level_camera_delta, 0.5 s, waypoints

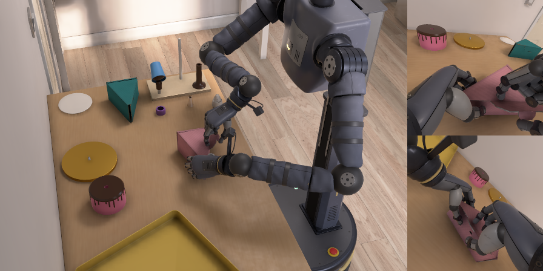R 36 1223 1347, -13 99 -6, -90 -14 -41, 18, tips 16 26 124, 16 75 125, 6 43 69, -9 40 62, -22 40 56. L -15 1268 1304, -11 65 75, 99 0 14, 37, tips 15 -17 125, 21 -71 126, 4 -67 125, -13 -62 121, -28 -65 109. Base. Camera 2167, 0 66 75, 100 0 0

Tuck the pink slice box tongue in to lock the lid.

R486504502495500512498t500503499i500501500m500500500r500500499l500500500 L500500500500501500485t500479496i500514497m500505498r500500500l500499500 B500500500
